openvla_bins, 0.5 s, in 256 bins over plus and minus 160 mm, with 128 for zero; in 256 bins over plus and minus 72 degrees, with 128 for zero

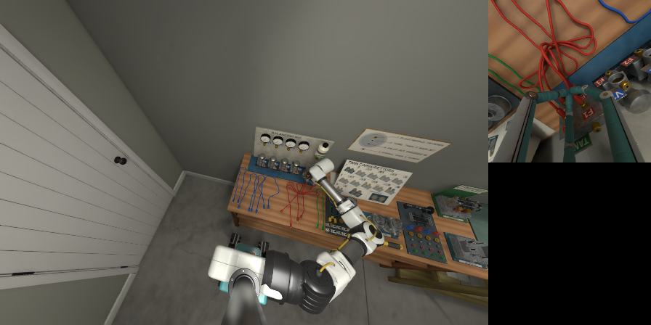R 467 121 1183, 6 34 94, -12 -93 34, 0, tips 0 -5 200, 8 2 200, -4 1 199. Base. Camera 1183, -1 -51 -86

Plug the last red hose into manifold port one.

128 114 134 128 128 128 72 128 128 128 127 128 128 128 128 128 128 128 128
